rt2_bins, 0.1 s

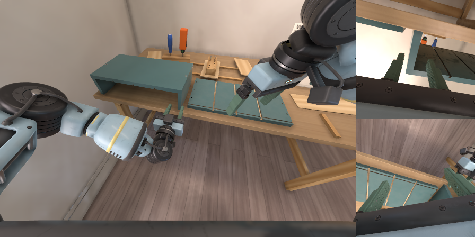R 468 -196 192, 16 6 -98, -35 94 0, 110. L 595 10 51, 97 -26 1, 26 97 1, 45. Base. Head 0 50. Camera 228 0 421, 64 0 -77, 0 -100 0

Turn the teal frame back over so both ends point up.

0 128 128 128 128 128 128 0 132 127 129 128 128 128 151 128 128 128 128 128
